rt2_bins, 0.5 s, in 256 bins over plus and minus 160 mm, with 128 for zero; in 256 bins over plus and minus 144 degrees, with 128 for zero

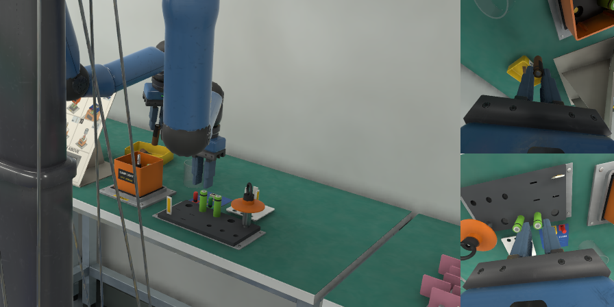R 385 -64 99, 0 0 -100, 3 100 0, 24. L 520 193 160, 12 23 -97, -79 61 4, 17. Base. Camera -966 -957 765, 80 49 -34, 54 -84 7

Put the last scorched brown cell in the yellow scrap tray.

0 128 128 128 128 128 128 191 199 180 93 135 121 133 236 128 128 128
